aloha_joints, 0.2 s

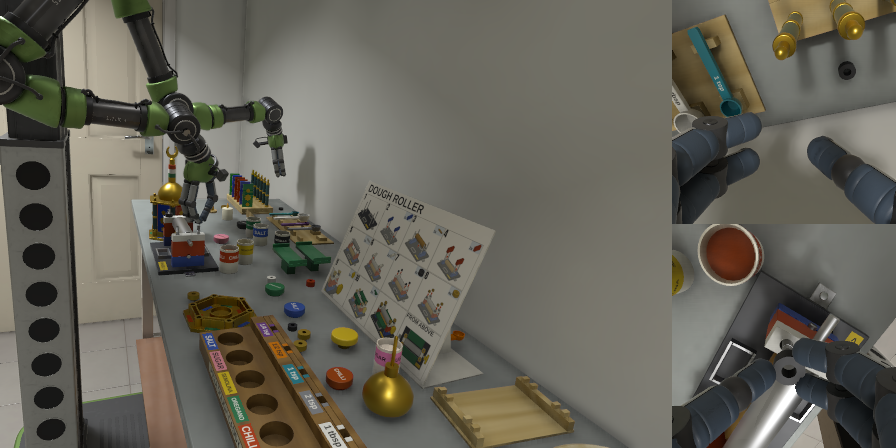R joints -13 -46 131 19 -49 149, 227 -159 139, -1 0 -100, -80 -59 1, 10, tips 0 -13 146, 12 14 147, -12 14 147. L joints 13 15 84 -22 -70 -119, 613 354 160, 17 -18 -97, 39 91 -10, 27, tips 0 22 146, 12 -21 147, -12 -21 147. Torso joints 837. Base. Camera 19 -1300 456, 44 86 -26, 90 -43 10
[0.229, 0.263, 1.468, -0.382, -1.223, -2.073, 0.21, 0.000, 0.022, 0.146, 0.012, -0.021, 0.147, -0.012, -0.021, 0.147, -0.232, -0.807, 2.284, 0.337, -0.856, 2.598, 0.08, 0.000, -0.013, 0.146, 0.012, 0.014, 0.147, -0.012, 0.014, 0.147, 0.837, 0.000, 0.000, 0.000]

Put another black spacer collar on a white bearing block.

[0.264, 0.373, 1.251, -0.329, -1.023, -2.485, 0.21, 0.000, 0.022, 0.146, 0.012, -0.022, 0.147, -0.012, -0.022, 0.147, -0.232, -0.807, 2.284, 0.337, -0.857, 2.598, 0.05, 0.000, -0.011, 0.145, 0.012, 0.012, 0.147, -0.012, 0.012, 0.146, 0.837, 0.000, 0.000, 0.000]
